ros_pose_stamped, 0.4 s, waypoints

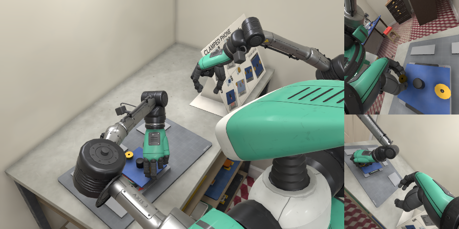R 468 -161 251, 1 0 -100, 84 54 1, 34, tips 15 22 124, 24 71 125, 6 72 125, -10 41 66, -21 39 60. L 459 80 61, 0 0 -100, 78 -63 0, 21, tips 15 -29 124, 24 -65 125, 6 -66 125, -10 -43 56, -22 -42 51. Base. Camera -58 425 795, 59 -49 -64, -65 -76 -1
right_pose: {position: {x: 0.4679, y: -0.1609, z: 0.2514}, orientation: {x: 0.481, y: 0.877, z: 0.003, w: 0.003}}
right_gripper: {position: 0.0341}
right_thumb: {thumb_x: 0.0151, thumb_y: 0.0223, thumb_z: 0.1243}
right_index: {index_x: 0.0238, index_y: 0.0713, index_z: 0.1253}
right_middle: {middle_x: 0.0060, middle_y: 0.0715, middle_z: 0.1249}
right_ring: {ring_x: -0.0098, ring_y: 0.0406, ring_z: 0.0660}
right_little: {little_x: -0.0214, little_y: 0.0388, little_z: 0.0596}
left_pose: {position: {x: 0.4589, y: 0.0803, z: 0.0610}, orientation: {x: -0.903, y: -0.430, z: -0.003, w: 0.001}}
left_gripper: {position: 0.0210}
left_thumb: {thumb_x: 0.0150, thumb_y: -0.0293, thumb_z: 0.1243}
left_index: {index_x: 0.0238, index_y: -0.0649, index_z: 0.1249}
left_middle: {middle_x: 0.0056, middle_y: -0.0658, middle_z: 0.1247}
left_ring: {ring_x: -0.0100, ring_y: -0.0430, ring_z: 0.0559}
left_little: {little_x: -0.0219, little_y: -0.0419, little_z: 0.0507}
base: {forward: 0.0000, left: 0.0000, turn_left: 0.000}

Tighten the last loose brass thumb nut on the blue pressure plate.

right_pose: {position: {x: 0.4676, y: -0.1601, z: 0.2513}, orientation: {x: 0.481, y: 0.877, z: 0.003, w: 0.003}}
right_gripper: {position: 0.0339}
right_thumb: {thumb_x: 0.0152, thumb_y: 0.0217, thumb_z: 0.1243}
right_ring: {ring_x: -0.0099, ring_y: 0.0404, ring_z: 0.0650}
right_little: {little_x: -0.0212, little_y: 0.0388, little_z: 0.0597}
left_pose: {position: {x: 0.4584, y: 0.0817, z: 0.0615}, orientation: {x: -0.930, y: -0.368, z: -0.004, w: 0.004}}
left_gripper: {position: 0.0269}
left_thumb: {thumb_x: 0.0153, thumb_y: -0.0265, thumb_z: 0.1237}
left_index: {index_x: 0.0237, index_y: -0.0689, index_z: 0.1250}
left_middle: {middle_x: 0.0056, middle_y: -0.0695, middle_z: 0.1248}
left_ring: {ring_x: -0.0103, ring_y: -0.0424, ring_z: 0.0562}
left_little: {little_x: -0.0215, little_y: -0.0419, little_z: 0.0506}
base: {forward: 0.0003, left: 0.0000, turn_left: 0.000}
